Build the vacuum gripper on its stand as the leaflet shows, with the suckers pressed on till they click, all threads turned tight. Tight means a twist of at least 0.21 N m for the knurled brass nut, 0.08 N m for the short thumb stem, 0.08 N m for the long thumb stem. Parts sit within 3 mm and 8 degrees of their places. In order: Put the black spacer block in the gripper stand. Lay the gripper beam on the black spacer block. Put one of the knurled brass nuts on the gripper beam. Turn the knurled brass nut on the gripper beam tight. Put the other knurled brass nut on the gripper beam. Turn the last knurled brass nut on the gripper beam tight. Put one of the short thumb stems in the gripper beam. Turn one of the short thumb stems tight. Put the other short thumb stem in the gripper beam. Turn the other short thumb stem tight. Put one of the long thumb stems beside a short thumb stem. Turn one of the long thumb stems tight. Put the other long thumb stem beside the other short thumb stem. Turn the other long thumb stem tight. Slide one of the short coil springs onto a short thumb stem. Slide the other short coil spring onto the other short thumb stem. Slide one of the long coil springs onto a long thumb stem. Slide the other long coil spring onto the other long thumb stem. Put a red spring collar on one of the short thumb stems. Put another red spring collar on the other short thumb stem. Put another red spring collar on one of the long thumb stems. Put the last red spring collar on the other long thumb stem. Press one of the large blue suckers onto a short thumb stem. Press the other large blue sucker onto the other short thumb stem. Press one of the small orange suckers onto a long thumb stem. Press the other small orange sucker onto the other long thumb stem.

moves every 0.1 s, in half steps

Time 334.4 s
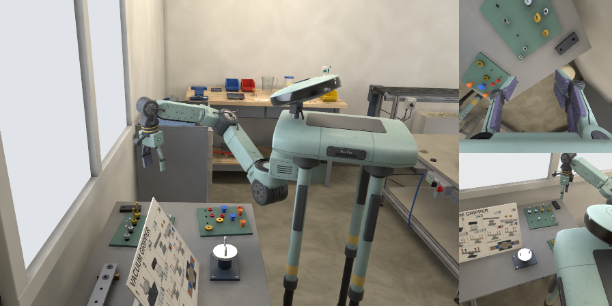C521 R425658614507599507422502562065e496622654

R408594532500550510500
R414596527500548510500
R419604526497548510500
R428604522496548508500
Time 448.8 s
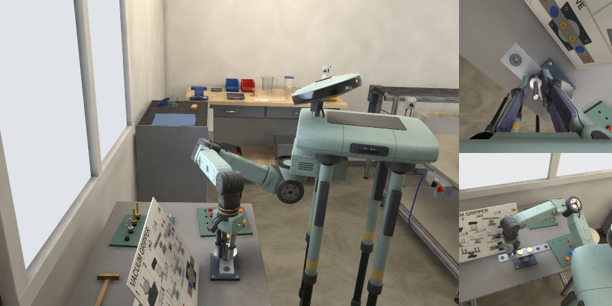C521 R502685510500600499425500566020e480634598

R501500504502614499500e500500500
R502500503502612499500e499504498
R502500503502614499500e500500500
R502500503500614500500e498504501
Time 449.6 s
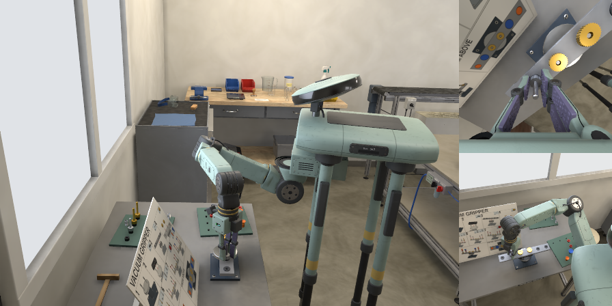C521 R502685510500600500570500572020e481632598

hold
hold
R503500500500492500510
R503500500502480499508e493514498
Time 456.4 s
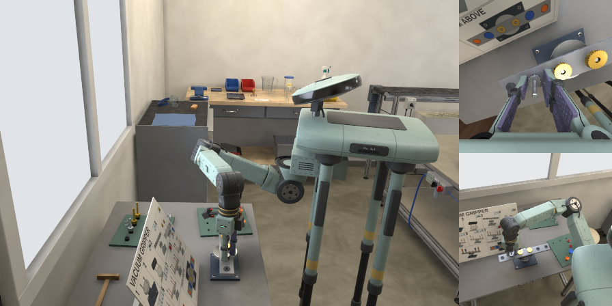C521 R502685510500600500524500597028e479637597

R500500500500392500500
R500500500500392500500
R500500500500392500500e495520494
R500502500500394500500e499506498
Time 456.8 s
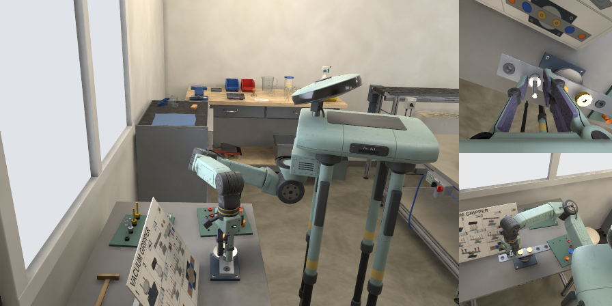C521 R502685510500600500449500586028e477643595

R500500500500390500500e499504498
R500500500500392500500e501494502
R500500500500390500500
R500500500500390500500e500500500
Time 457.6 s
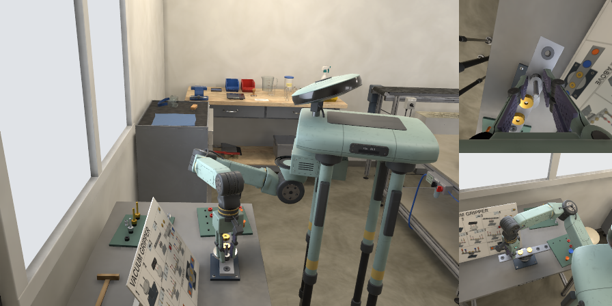C521 R502685510500600500414500450028e477643595

R500500500500392500500e501496502
R500500500500392500500e501498502
R500500500500390500500e498504501
R500500500500398500472e501496502
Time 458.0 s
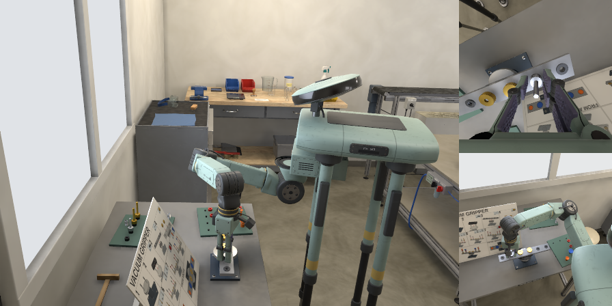C521 R502685510500600500465500406028e477644595

R500500500500442500500
R500500500500496500500
R500500500500548500500
R501500502500586500500
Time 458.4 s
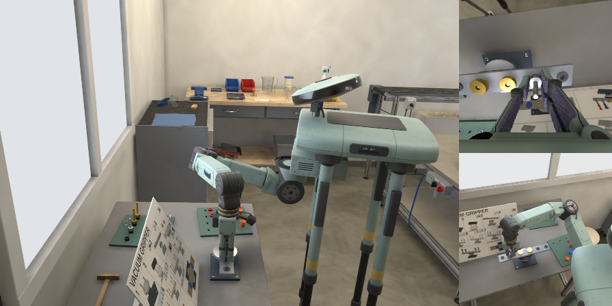C521 R502685510500600500486500401021e478641596

R500500503500606500500
R500500503500610500500
R500500503500608500500e507482505
R500500503500610500500e504490502
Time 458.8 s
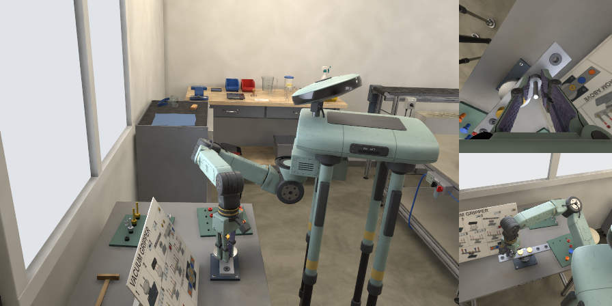C521 R502685510500600500422500437020e480635598

R500500503500610500500e498506497
R500500503500610500500e502498499
R500500503502610499500e500500497
R500500503502608499500e502496499
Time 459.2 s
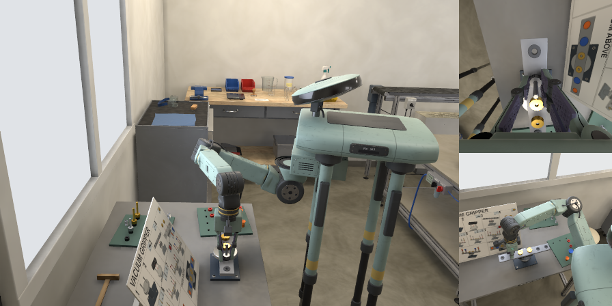C521 R502685510500600499401500510020e480635598

R500500503502610499500e499504498
R500500503500610500500e500502500
R500500503500610500500e501496502
R500500503502608499500e500500500
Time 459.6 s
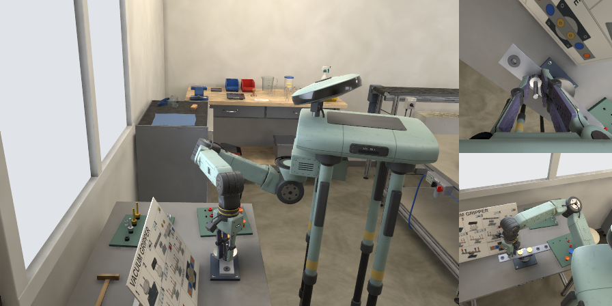C521 R502686510500600499436500577020e480634598

R500500503502608499500e500500500
R500500503500602500500e496510498
R500500503500566500500
R500500503500528500500
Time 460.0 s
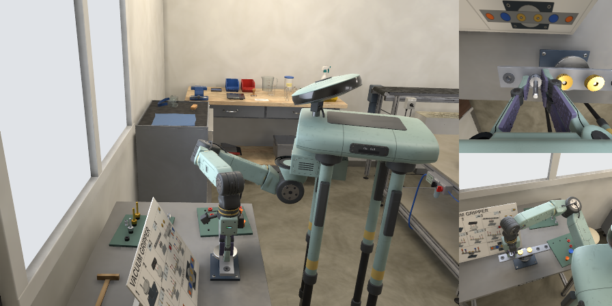C521 R502686510500600499496501600020e480636597

R500500503
hold
hold
R500500503502518499500
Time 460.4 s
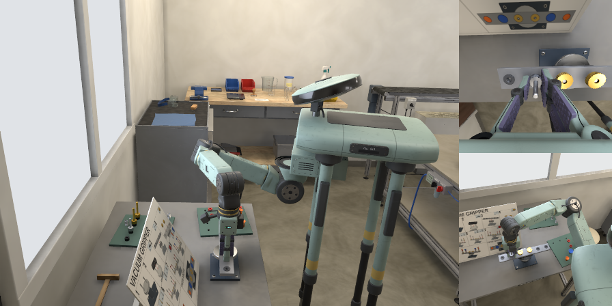C521 R502686510500600499499501600020e480635598

R500500503502532499500
R500500503500526500500
R500500503501510502500
hold
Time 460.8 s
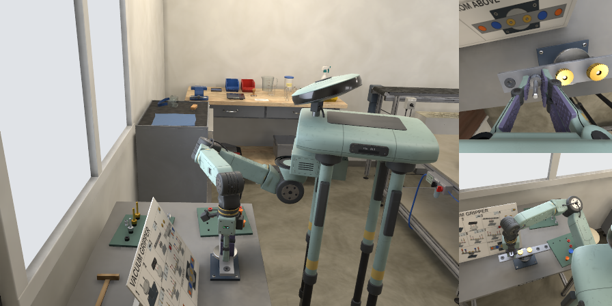C521 R502686510500600499513501599020e481634598

hold
R500500503502500499510
hold
hold
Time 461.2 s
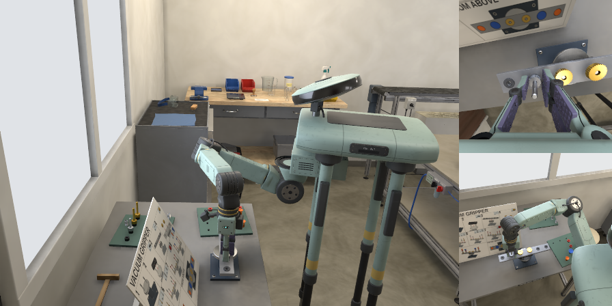C521 R502685511500600500513500599029e481634598

hold
hold
hold
R500488500
R500470500
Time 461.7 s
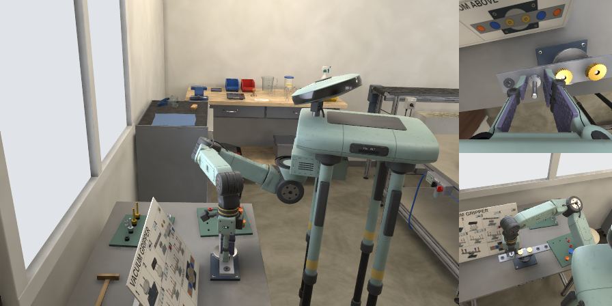C521 R502685511500600500513500599030e481633598

R502448499
R500432500500500500504e510478497
R491434507500496500500
R475444517500488500500
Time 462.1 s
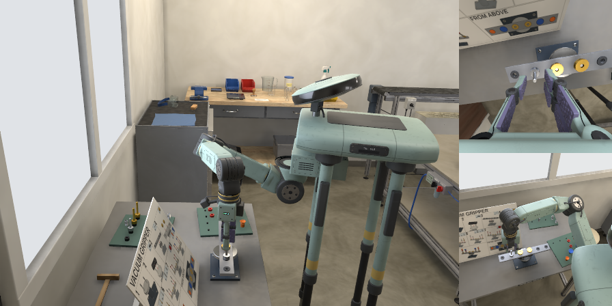C521 R502673511500600500512500599034e483629598

R449454536501478502500
R424464556500470500500
R404476569500466500500
R396484575500466500500e490532562
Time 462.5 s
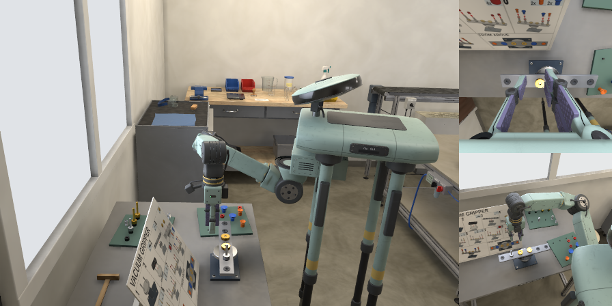C521 R487664521500600499493501600034e482631608

R390492577501464502500
R387498580501462502500e506510562
R390504580501464502500e511504558
R392508579501464502500e513500551
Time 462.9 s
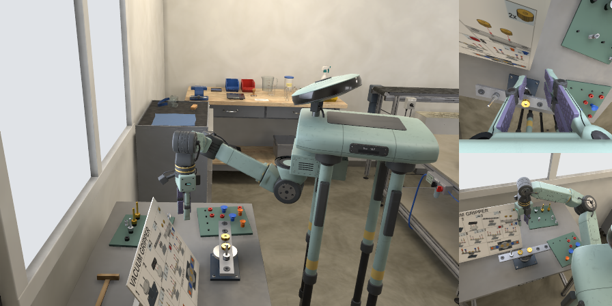C521 R464663538500600500467500594034e482635620

R389514579501462502500e511502542
R389518579501462502500e505508532
R390522577501464502500
R392528576500464503500e501514520
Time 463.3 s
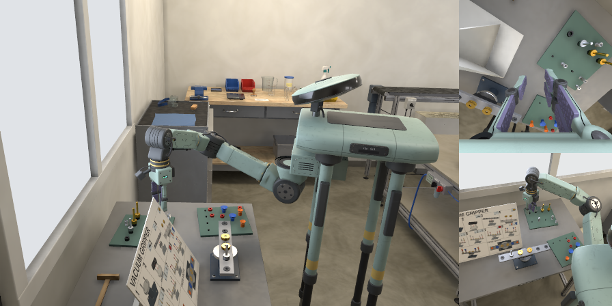C521 R441667554501600500443501582034e483637627

R392536576500464503500e501508514
R395542576500462503500e495516507
R402552570501462502500e489530499
R409562562501464502500e488534494
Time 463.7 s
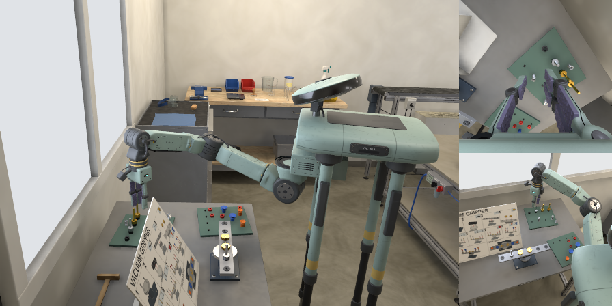C521 R422674568501600499426501567034e482641629

R432564546501466502500
R457560529501468504500
R476548514501476504500
R488534504501486502500
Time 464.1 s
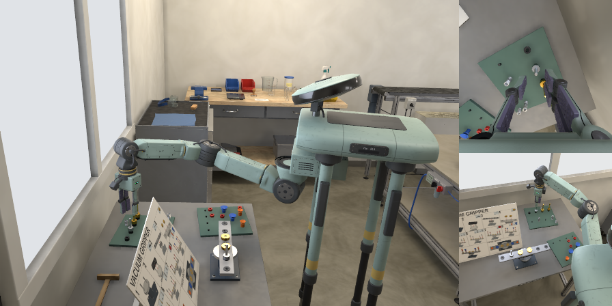C521 R409687577500600500411501546034e480647629

R496516498
R500506497
hold
hold
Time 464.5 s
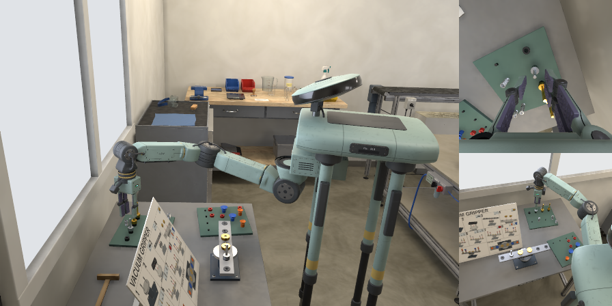C521 R409689577500600500410500544034e480648629

hold
R502512499
R503526498
R502542499
R502550499
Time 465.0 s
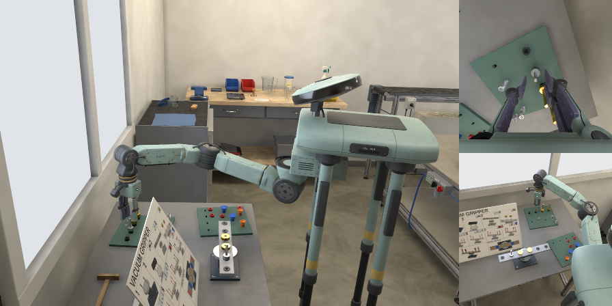C521 R409694576500600500410500544034e480651630

R502550499
R500546500
R500532500
R500522500
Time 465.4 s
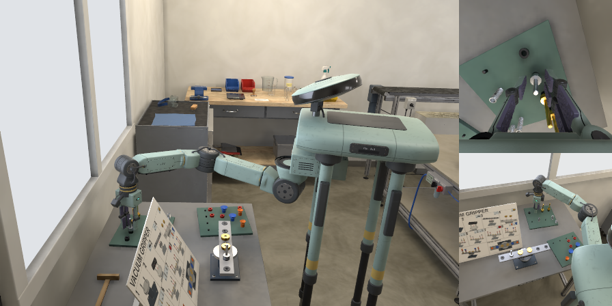C521 R410704576500600500410500544034e480655632

hold
hold
R500500500500498500466
hold
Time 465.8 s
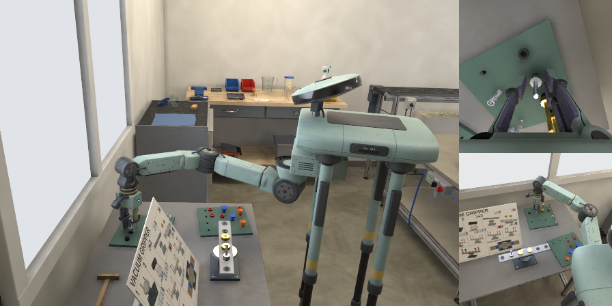C521 R409705576500600500410500544034e480656632

hold
hold
hold
hold
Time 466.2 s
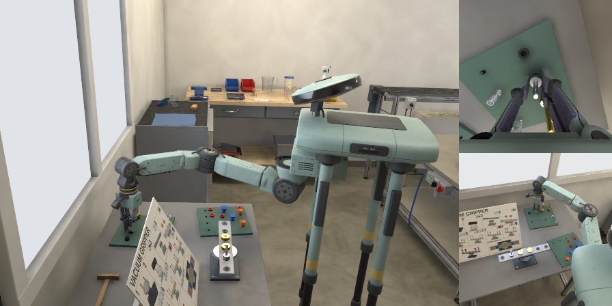C521 R409705576500600500410500543020e480656632

hold
hold
R500490500
R502480499
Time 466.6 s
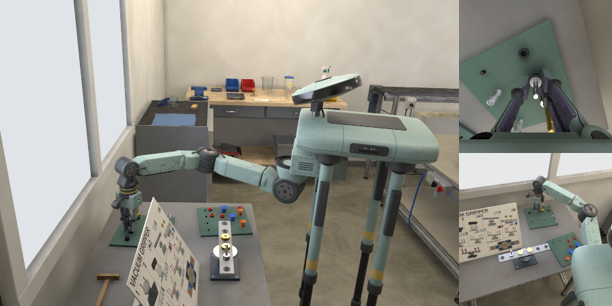C521 R409704576500600500410500543020e480656632

R503464498498494501500
R510454497500484500500
R528446493500458500500
R550448486500432500500
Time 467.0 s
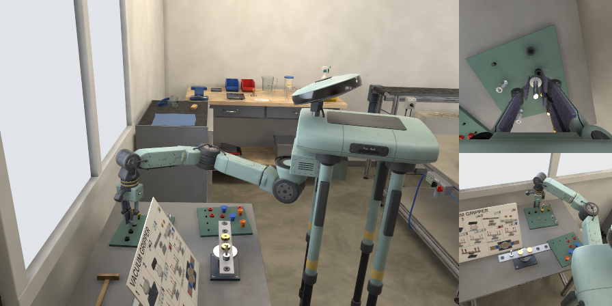C521 R412696575500600500405500530020e481651632

R575450479500412500500e522462531
R592456475502402499500e525464534
R603462472502396499500
R606466469500396497500e521476529
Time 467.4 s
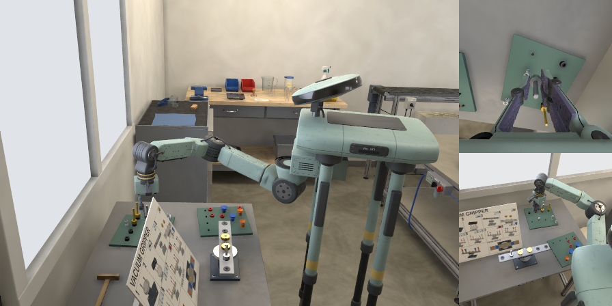C521 R430686570498600500407499463020e485645640

R607472468500394497500e522470524
R610474468500394497500e517480518
R612478467500394497500
R612480467500392497500e508492507
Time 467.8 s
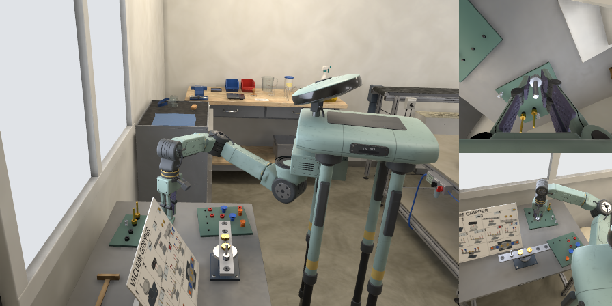C521 R453681564499600500458499409020e489641644

R610482468500394497500e508482504
R610484468500396497500e501490494
R612486467500394497500e492502486
R609490467500394497500e493492482
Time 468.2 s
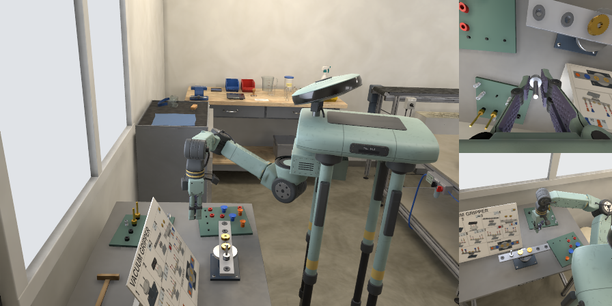C521 R473678558499600500522500403020e489639644

R603492469500394497500e488496476
R593494472502396499500e477514467
R577500477500400497500e478518469
R557502482500410497500e490500478
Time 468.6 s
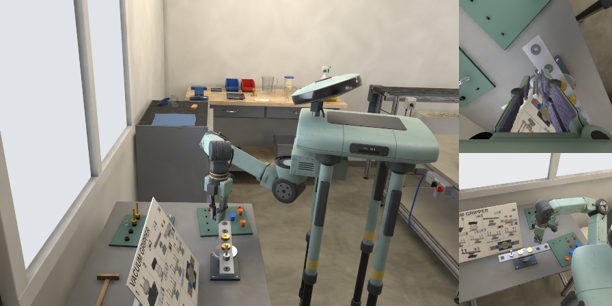C521 R495676552499600500588501452020e486640638

R538504487500436497500e493498485
R522506493499462498500
R510506497499482498500
hold
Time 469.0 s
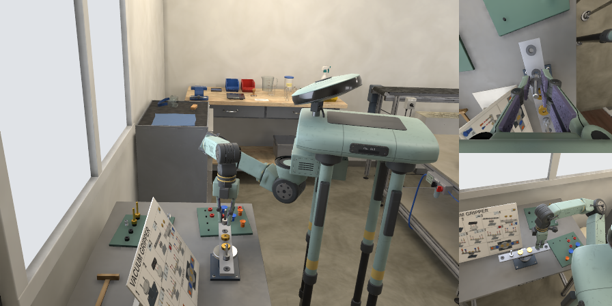C521 R500677550500600500599500484020e485641636

hold
hold
hold
R500518500
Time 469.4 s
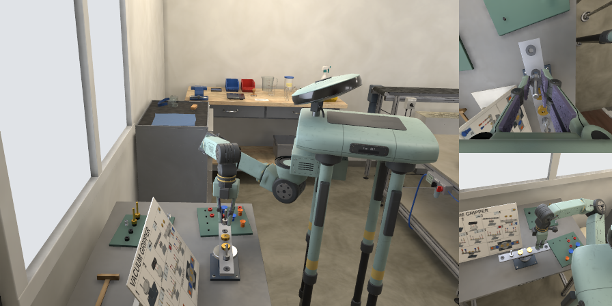C521 R501677550500600500599500484020e485641636

R501536502
R501540502
R500530500
R500516500
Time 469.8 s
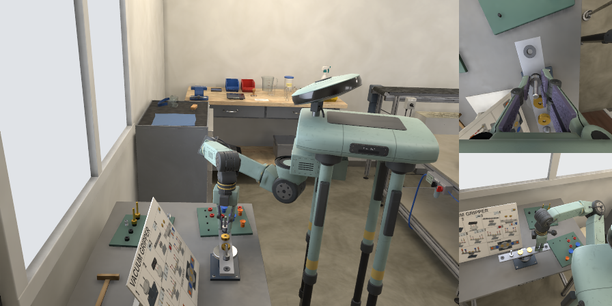C521 R501685550500600500599500484020e484645637

hold
hold
R501502502500542500500
R501502502500586500500
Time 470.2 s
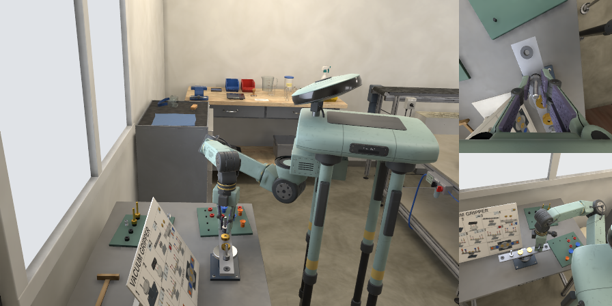C521 R501685550500600500596500474020e485643637

R501502502500606500500e531440516
R501502502502608499500
R501502502502608499500e515472506
R500502500500608500500e497506500
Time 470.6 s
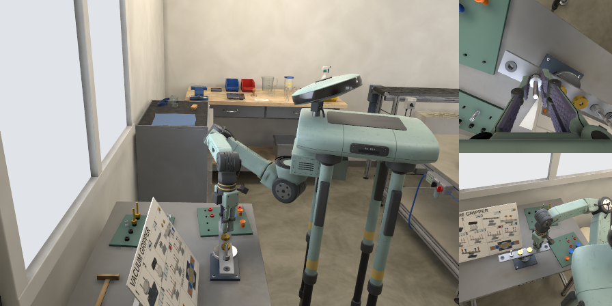C521 R501685550500600500543500410020e490633640

R500502500500608500500e497506500
R500502500500610500500e500500500
R498502501500608500500e501500502
R498502501500608500500e498502501
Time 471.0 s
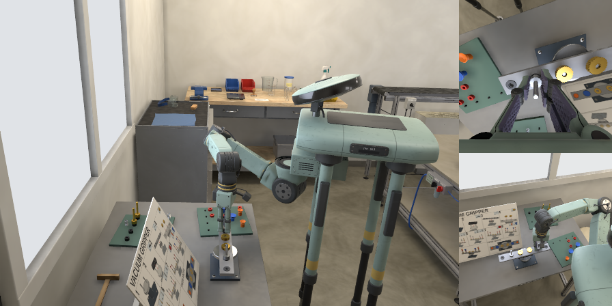C521 R501685550500600500466500406020e490634639

R498502501500610500500e498504501
R498502501500606500500e498504501
R498502501500608500500e504494502
R498502501500608500500e501498502
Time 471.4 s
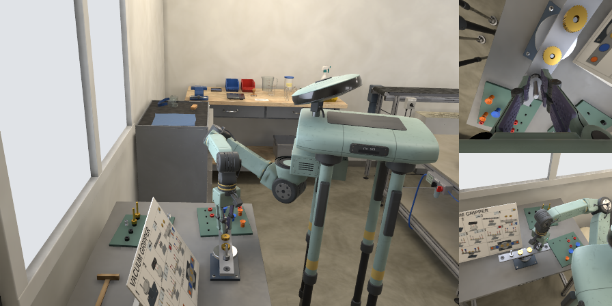C521 R501685550500600500410500457020e490634639

R500502503500610500500e496510501
R500502503500608500500e500502503
R500502503500608500500e501500502
R500502503500610500500e504494502
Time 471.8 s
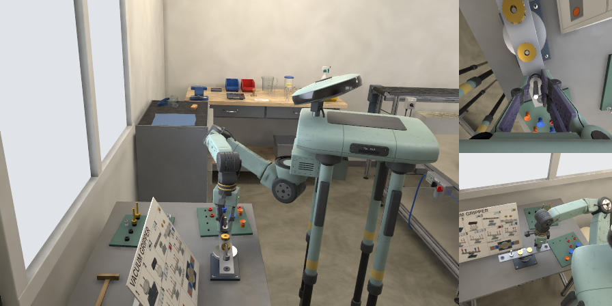C521 R501685550500600499405500532020e489634640

R500502503502608499500e501498502
R500502503502608499500e497506500
R500502503502610499500e498504501
R500502503500610500500e501498502
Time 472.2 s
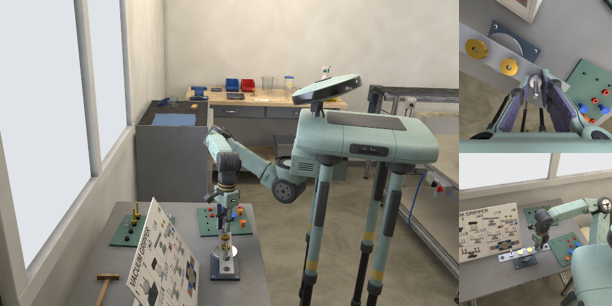C521 R501685550500600500456500590020e489634639

R500502503500610500500e500500503
R500502503500608500500e504494502
R500502503502610499500e501498502
R500502503500610500500e497508500
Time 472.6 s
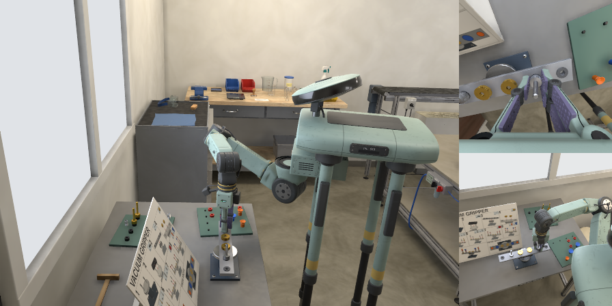C521 R501685550500600500531500595020e490633640

R500502503500608500500e500502503
R501502502500602500500
R501502502500566500500
hold
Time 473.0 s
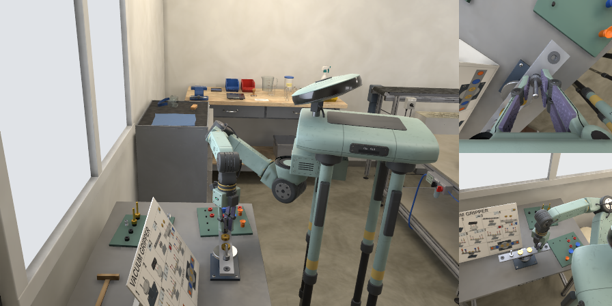C521 R501685550499600500578501563020e492630640

hold
hold
R501502502502494499510
R501502502502482499508
R501502502500444500500e479538496
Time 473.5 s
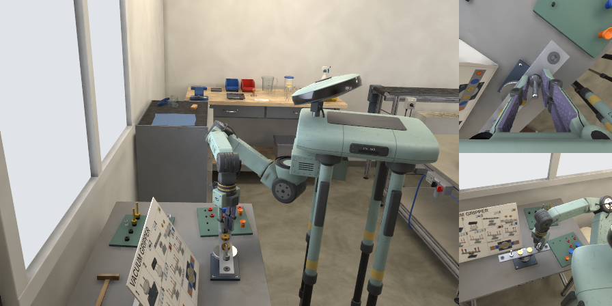C521 R501685550500600501575500567026e492630640

R500500500500408500500
R500500500500392500500
R500500500500388500500
R500500500500388500500e485530491
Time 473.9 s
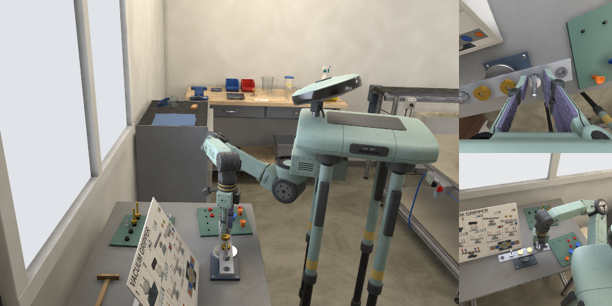C521 R501685550500600500522500597028e486642638

R500500500500384500500e499502498
R500500500500384500500e500500500
R500500500500388500500e499502498
R499500498500386500500e500500500
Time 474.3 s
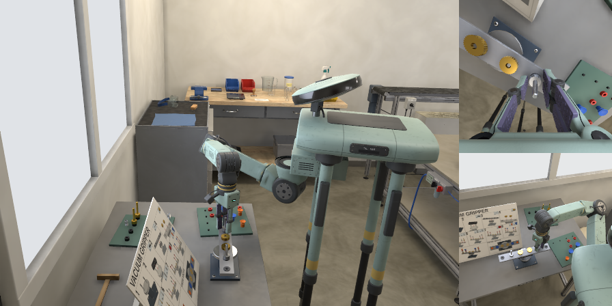C521 R501685550500600500435500576028e485643638

R500500500500388500500e499504498
R500500500500386500500e500500500
R500500500500388500500e502492503
R500500500500386500500e500500500
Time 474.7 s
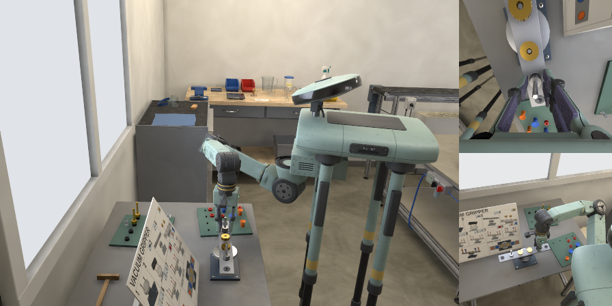C521 R501685550500600500400500504028e485642638

R500500500500388500500e500500500
R500500500500386500500e497506500
R500498500500386500500e498502501
R500500500500386500500e503494500
